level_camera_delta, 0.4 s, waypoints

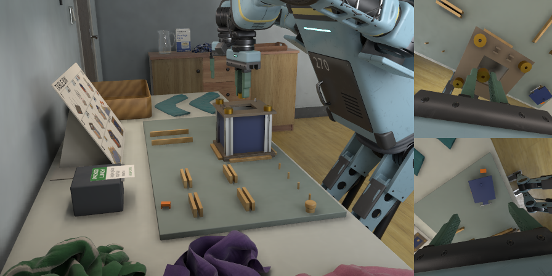R 71 252 1466, -1 100 0, 99 0 -11, 98. L 98 245 1124, -1 100 -1, -45 0 89, 24. Base. Camera 449, -1 32 95, 100 2 0

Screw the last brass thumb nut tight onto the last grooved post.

R500500500500500500500 L545505586501434500492 B500500500
